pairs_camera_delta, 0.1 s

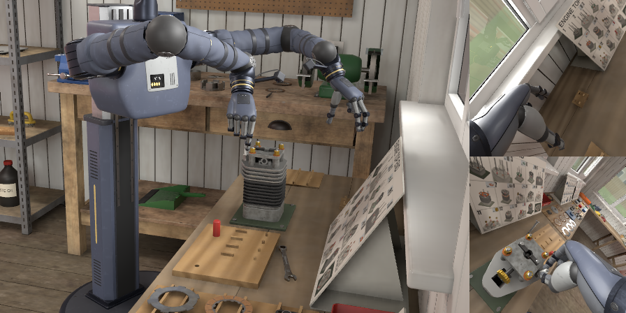R 32 -32 1561, -4 96 29, 3 29 -96, 0, tips 16 35 123, 16 55 125, 7 45 63, -10 43 56, -22 42 51. L 326 -98 1744, -5 96 29, -73 -23 64, 94, tips 15 8 124, 24 -101 125, 6 -101 125, -10 -41 66, -21 -39 60. Base. Camera 608, 4 -96 -29

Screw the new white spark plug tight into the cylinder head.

R: position x=-2 y=+0 z=+1 rotation rx=-1.2 ry=+22.8 rz=+7.3 grip=+1 thumb thumb_x=+0 thumb_y=+12 thumb_z=-4 index index_x=+2 index_y=-14 index_z=-6 middle middle_x=+0 middle_y=+0 middle_z=+0 ring ring_x=+0 ring_y=+0 ring_z=+0 little little_x=+1 little_y=-1 little_z=+0 | L: position x=-1 y=+0 z=+0 rotation rx=-0.1 ry=+0.0 rz=+0.1 thumb thumb_x=+0 thumb_y=+0 thumb_z=+0 index index_x=+0 index_y=+0 index_z=+0 middle middle_x=+0 middle_y=+1 middle_z=+0 little little_x=+0 little_y=+0 little_z=+0 | base forward=+0 left=+0 turn_left=+0.0
